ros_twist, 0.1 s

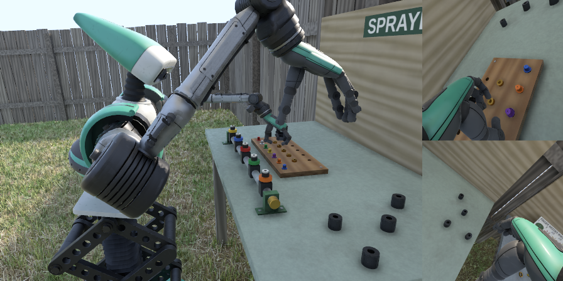R 453 -397 356, 1 0 -100, 100 0 1, 96, tips 15 -12 123, 21 106 124, 4 106 125, -13 107 122, -28 104 102. L 609 244 72, -1 -2 -100, -80 60 -1, 24, tips 17 -20 106, 17 -73 108, 6 -43 74, -10 -40 66, -22 -39 60. Base. Camera 217 -891 485, 9 95 -31, 99 -11 -5

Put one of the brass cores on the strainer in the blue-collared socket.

right_twist: {linear: {x: 0.000, y: 0.000, z: 0.000}, angular: {x: 0.00, y: 0.00, z: 0.00}}
right_gripper: {position: 0.096}
right_thumb: {thumb_x: 0.000, thumb_y: 0.000, thumb_z: 0.000}
right_index: {index_x: 0.000, index_y: 0.000, index_z: 0.000}
right_middle: {middle_x: 0.000, middle_y: 0.000, middle_z: 0.000}
right_ring: {ring_x: 0.000, ring_y: 0.000, ring_z: 0.000}
right_little: {little_x: 0.000, little_y: 0.000, little_z: 0.000}
left_twist: {linear: {x: 0.094, y: 0.206, z: -0.060}, angular: {x: 0.02, y: -0.02, z: 0.00}}
left_gripper: {position: 0.024}
left_thumb: {thumb_x: 0.000, thumb_y: 0.000, thumb_z: 0.000}
left_index: {index_x: 0.000, index_y: 0.000, index_z: 0.000}
left_middle: {middle_x: 0.000, middle_y: 0.000, middle_z: 0.000}
left_ring: {ring_x: 0.000, ring_y: 0.000, ring_z: 0.000}
left_little: {little_x: 0.000, little_y: 0.000, little_z: 0.000}
cmd_vel: {linear: {x: 0.000, y: 0.000}, angular: {z: 0.00}}
